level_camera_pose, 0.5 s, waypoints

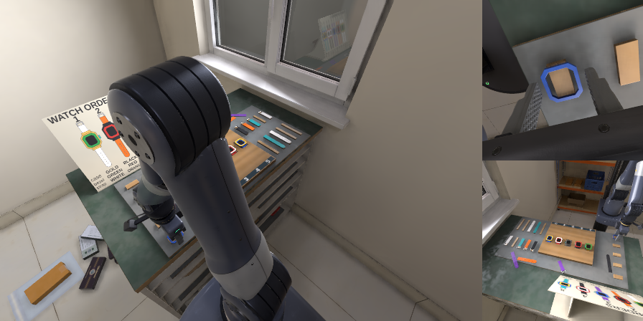R -209 640 292, 0 100 0, -72 0 70, 52. Base. Head -43 46. Camera 1530, 0 72 69, 100 0 0
R448660323500600500428500570052 B500500500 E500500

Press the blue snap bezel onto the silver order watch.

R448660323500600500428500570032
